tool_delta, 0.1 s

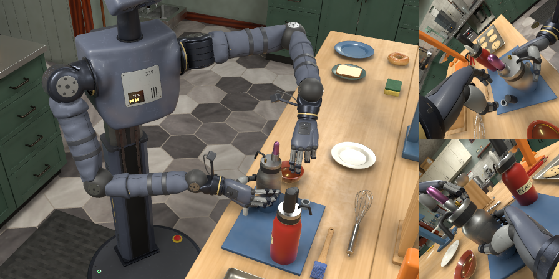R 185 1003 1133, 85 18 50, 51 -1 -86, 72, tips 15 6 125, 20 96 127, 4 91 125, -13 90 122, -28 92 108. L 272 919 1138, 6 100 -1, 27 -1 96, 50, tips 15 -14 125, 24 -79 125, 7 -79 126, -10 -41 66, -21 -39 60. Base. Camera 1106, 0 59 81, 100 -1 0

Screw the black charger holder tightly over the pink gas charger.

R500500500500500500485t502536494i500490501m501486498r501494500l500500500 L501505552501506496501t500500500i500500500m500500500r500500500l500500500 B500500500
